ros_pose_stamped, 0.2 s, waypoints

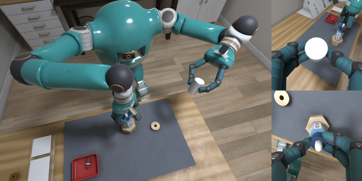R 520 -148 975, 1 0 -100, 35 -94 0, 16, tips 0 -16 144, 12 17 146, -12 17 146. L 551 102 1096, 35 -79 -51, -92 -40 0, 25, tips 0 22 145, 12 -20 146, -12 -20 146. Base. Camera 744 -187 1496, -52 18 -84, 35 94 -1
right_pose: {position: {x: 0.5196, y: -0.1484, z: 0.9751}, orientation: {x: -0.984, y: -0.177, z: -0.005, w: 0.001}}
right_gripper: {position: 0.0163}
right_thumb: {thumb_x: 0.0000, thumb_y: -0.0164, thumb_z: 0.1445}
right_index: {index_x: 0.0115, index_y: 0.0173, index_z: 0.1460}
right_middle: {middle_x: -0.0115, middle_y: 0.0168, middle_z: 0.1460}
left_pose: {position: {x: 0.5512, y: 0.1020, z: 1.0964}, orientation: {x: 0.727, y: -0.476, z: 0.415, w: 0.270}}
left_gripper: {position: 0.0249}
left_thumb: {thumb_x: 0.0000, thumb_y: 0.0216, thumb_z: 0.1448}
left_index: {index_x: 0.0115, index_y: -0.0203, index_z: 0.1462}
left_middle: {middle_x: -0.0115, middle_y: -0.0204, middle_z: 0.1462}
base: {forward: 0.0000, left: 0.0000, turn_left: 0.000}

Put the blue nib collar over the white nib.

right_pose: {position: {x: 0.5207, y: -0.1477, z: 0.9741}, orientation: {x: -0.999, y: 0.049, z: -0.001, w: 0.002}}
right_gripper: {position: 0.0013}
right_thumb: {thumb_x: 0.0000, thumb_y: -0.0049, thumb_z: 0.1398}
right_index: {index_x: 0.0115, index_y: 0.0085, index_z: 0.1431}
right_middle: {middle_x: -0.0115, middle_y: 0.0089, middle_z: 0.1431}
left_pose: {position: {x: 0.5512, y: 0.1021, z: 1.0961}, orientation: {x: 0.727, y: -0.476, z: 0.415, w: 0.270}}
left_gripper: {position: 0.0100}
left_thumb: {thumb_x: 0.0000, thumb_y: -0.0023, thumb_z: 0.1348}
left_index: {index_x: 0.0115, index_y: 0.0011, index_z: 0.1376}
left_middle: {middle_x: -0.0115, middle_y: -0.0008, middle_z: 0.1384}
base: {forward: -0.0001, left: 0.0000, turn_left: 0.000}
